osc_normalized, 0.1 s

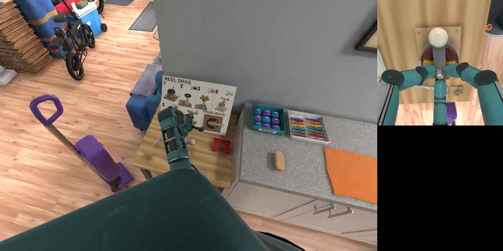R 214 495 161, -4 1 -100, -94 -35 4, 18, tips 0 -17 153, 16 9 153, -15 8 153. Base. Head 66 54. Camera 60 67 898, 24 54 -81, 91 -41 0

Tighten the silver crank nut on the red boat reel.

[0.001, 0.004, 0.001, 0.008, -0.004, 0.036, 0.75, 0.000, 0.000, 0.000, 0.000, 0.000, 0.000, 0.000, 0.000, 0.000, 0.000, 0.000, 0.000, 0.000, 0.000]
